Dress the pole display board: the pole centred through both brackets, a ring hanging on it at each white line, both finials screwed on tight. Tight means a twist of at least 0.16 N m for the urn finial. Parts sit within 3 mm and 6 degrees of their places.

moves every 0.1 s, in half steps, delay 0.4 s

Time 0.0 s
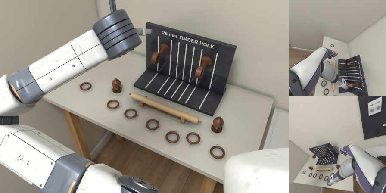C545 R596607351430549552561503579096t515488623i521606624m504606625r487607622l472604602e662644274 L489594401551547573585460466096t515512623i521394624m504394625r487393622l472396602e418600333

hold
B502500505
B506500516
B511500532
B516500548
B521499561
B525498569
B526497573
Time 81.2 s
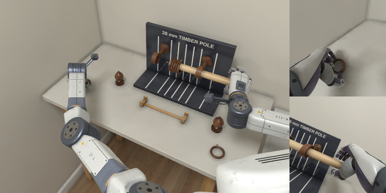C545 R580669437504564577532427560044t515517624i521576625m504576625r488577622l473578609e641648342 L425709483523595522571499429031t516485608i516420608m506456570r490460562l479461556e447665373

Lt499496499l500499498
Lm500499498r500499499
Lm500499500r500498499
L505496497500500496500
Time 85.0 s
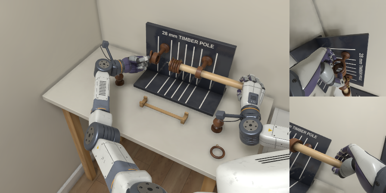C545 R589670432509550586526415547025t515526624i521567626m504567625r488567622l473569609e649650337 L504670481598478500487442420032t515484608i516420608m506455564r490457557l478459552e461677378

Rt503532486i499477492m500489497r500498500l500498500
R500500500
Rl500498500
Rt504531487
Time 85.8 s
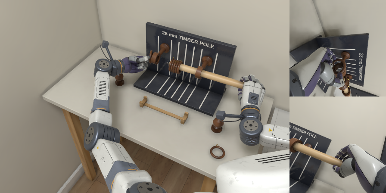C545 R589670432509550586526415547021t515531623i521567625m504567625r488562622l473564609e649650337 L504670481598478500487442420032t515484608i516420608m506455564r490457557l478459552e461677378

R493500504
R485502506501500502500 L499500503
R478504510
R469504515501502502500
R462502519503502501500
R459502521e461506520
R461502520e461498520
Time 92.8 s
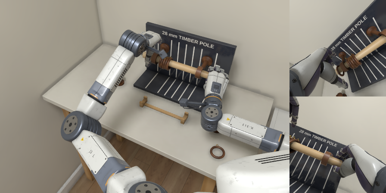C545 R561670448509549587527415545021t515530623i521567625m504567625r488562622l473564609e619665347 L506656468506593536454535418071t516512623i515395624m506457574r490460566l479461559e448661375

Rt500497500i500504500m500504500r500505500l500505500
R500500500t500489500i500510500m500511500r500513500l500512500
Rt500476500i500520500m500518500r500519500l500521500
Rt500481500i500515500
Rt500489500r500513500
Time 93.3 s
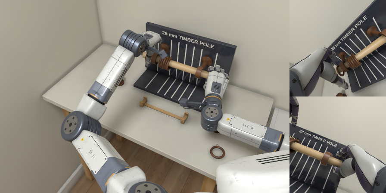C545 R561670448509549587527415545027t515527624i521569625m504569625r488564622l473566609e619665347 L506656468506593536454535418072t515512623i516394624m506457574r490460566l479461559e448661375

Rt500498500
Rl500502500
Rl500502500
Rl500502500
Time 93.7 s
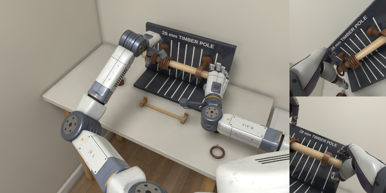C545 R561670448509549587527415545065t515507624i521587626m504586625r488583622l473586610e619665347 L506656468506593536454535418072t515512623i516394624m506457574r490460566l479461559e448661375

hold
hold
R503498496
R506496490
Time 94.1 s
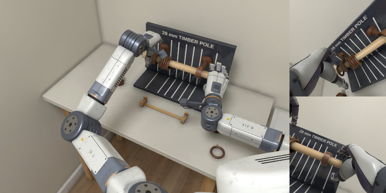C545 R561670448509549587527415545065t515506624i521587626m504587625r488587622l473589609e619665347 L506656468506593536454535418072t515512623i516394624m506457574r490460566l479461559e448661375

R511490475
R517484461 L502500499
R520486445495494498500e555488488
R519496432484484495500e572484481
R516508425474474489500e586478473 L500500500
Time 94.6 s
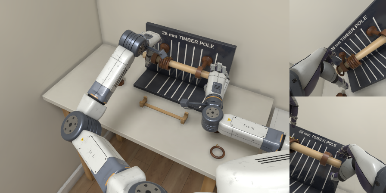C545 R562669445509549587527415545065t515506624i521587626m504587625r488587622l473588609e621665347 L506656468506593536454535418072t515512623i516394624m506457574r490460566l479461559e448661375

R510516419467466486500e587474468
R505520417463462484500e586460466
R503520418463460484500
R502522417461460483500
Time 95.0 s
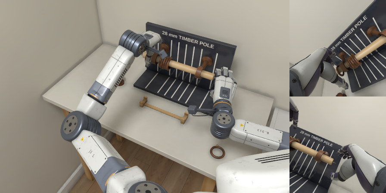C545 R565668435504554584523418552065t515506624i521587626m504587625r488588622l473588609e630663344 L506656468506593536454535418072t515512623i516394624m506457574r490460566l479461559e448660375

R503522418461462483500
R503522418461460483500e556438464
R503524418462460485500e549434464 Le497494499
R504522420462462485500
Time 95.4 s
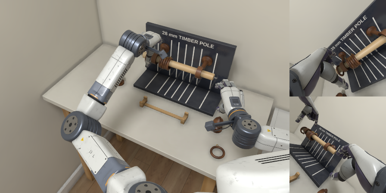C545 R566673418492573568498432573065t515506624i521587626m504587625r488588622l473588609e647657338 L506656468506593536454535418072t515512623i516394624m506457574r490460566l479461559e448661375

R501520424464464485500
R500518438470470487500
R501514456477478492500
R501508477486486496500
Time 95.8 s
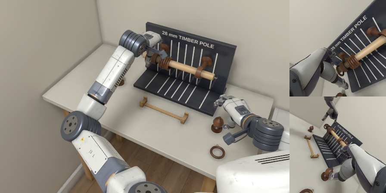C545 R566679399486590540467457584065t515506624i521587626m504587625r488588622l473588609e659643329 L506656468506593536454535418072t515512623i516394624m506457574r490460566l479461559e448660375

hold
R499500498
hold
hold
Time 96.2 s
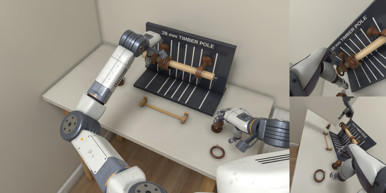C545 R566682388486596523451473583065t515506624i521587626m504587625r488588622l473588609e662637326 L506656468506593536454535418072t515512623i516394624m506457574r490460566l479461559e448660375

hold
Rt500498500i499503500m500495499r500499499
Rt500492501i497509501m500479491r500483495l500494501
Rt500486500i495514499m501461469r501461478l504468496
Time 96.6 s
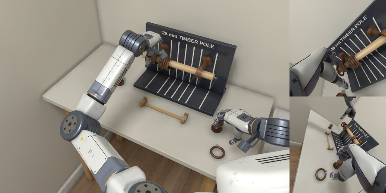C545 R566682388486596523451474583065t515506624i521587626m504587625r488588622l473588609e662636326 L506656468506593536454535418072t515512623i516394624m506457574r490460566l479461559e448660375

Rt500485499i495514498m502465460r502458459l507451474
Rt500489498m502481462r502472456l505461452
Rm501495480r501491471l502485458
Rm501499492l499502479
Rm500500497l500501495
